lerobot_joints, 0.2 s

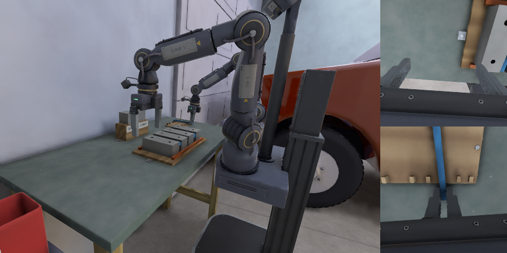R joints 3 27 1 102 -27 50 10, 474 -249 847, 7 0 -100, 9 -100 0, 9. L joints 51 0 32 102 -20 72 -14, 348 389 974, 0 0 -100, 0 -100 0, 110. Torso joints 424. Base. Camera -53 894 1167, 41 -87 -27, -89 -44 7
{"right_j1.pos": 2.9, "right_j2.pos": 27.1, "right_j3.pos": 1.4, "right_j4.pos": 101.6, "right_j5.pos": -27.2, "right_j6.pos": 49.8, "right_j7.pos": 10.1, "right_grip.pos": 8, "left_j1.pos": 51.4, "left_j2.pos": -0.3, "left_j3.pos": 31.9, "left_j4.pos": 102.2, "left_j5.pos": -19.6, "left_j6.pos": 72.2, "left_j7.pos": -14.4, "left_grip.pos": 100, "t1.pos": 424.0, "forward.pos": 0.0, "left.pos": 0.0, "turn_left.pos": 0.0}

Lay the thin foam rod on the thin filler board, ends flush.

{"right_j1.pos": 2.0, "right_j2.pos": 24.5, "right_j3.pos": 2.1, "right_j4.pos": 100.2, "right_j5.pos": -26.0, "right_j6.pos": 54.0, "right_j7.pos": 9.3, "right_grip.pos": 7, "left_j1.pos": 51.4, "left_j2.pos": -0.3, "left_j3.pos": 31.9, "left_j4.pos": 102.2, "left_j5.pos": -19.5, "left_j6.pos": 72.2, "left_j7.pos": -14.4, "left_grip.pos": 100, "t1.pos": 424.1, "forward.pos": -0.1, "left.pos": -0.2, "turn_left.pos": 0.0}
